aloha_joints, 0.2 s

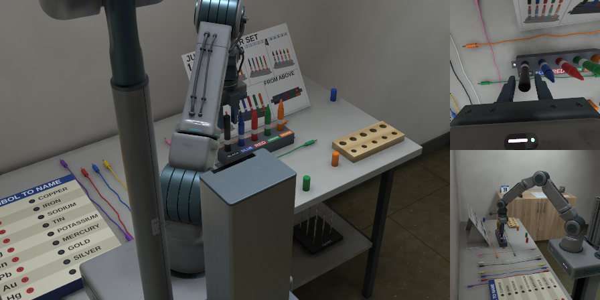R joints 50 41 11 94 -10 46 -33, 465 -370 142, 0 1 -100, -3 -100 -1, 37. Torso joints 549. Base. Camera -733 430 1055, 68 -45 -58, -56 -83 -2
[0.880, 0.713, 0.196, 1.647, -0.175, 0.805, -0.575, 0.34, 0.549, 0.000, 0.000, 0.000]

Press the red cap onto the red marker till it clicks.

[0.884, 0.682, 0.201, 1.643, -0.168, 0.839, -0.581, 0.34, 0.550, 0.000, 0.000, 0.000]
